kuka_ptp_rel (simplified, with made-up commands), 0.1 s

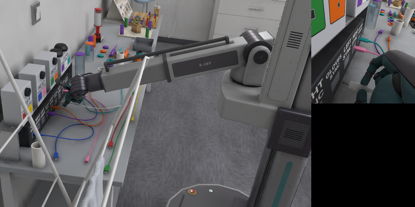R joints -19 72 235 -49 -64 131, 813 129 33, 47 5 -88, 13 -99 1, 0, tips 17 36 105, 21 56 104, 7 32 69, -8 29 63, -17 31 56. Torso joints 701. Base. Camera 61 1417 874, 22 -85 -48, -95 -30 10

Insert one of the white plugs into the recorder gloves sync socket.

PTP_REL {A1 0.04, A2 0.04, A3 2.0, A4 -0.02, A5 0.16, A6 -0.22}
